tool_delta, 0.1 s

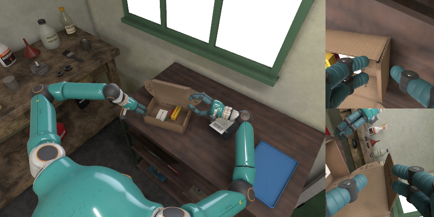R 108 701 647, -89 0 45, 9 -98 18, 30, tips 0 -24 145, 12 23 146, -12 23 147. L -149 817 693, 40 88 25, -86 27 43, 26, tips 0 22 145, 12 -21 147, -12 -21 146. Base. Camera 1735, -3 75 66, 100 4 0

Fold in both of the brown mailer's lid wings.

R496498501500500500500t500500500i500500501m500500500 L498502503500501500501t500500500i500500500m500500500 B503501499
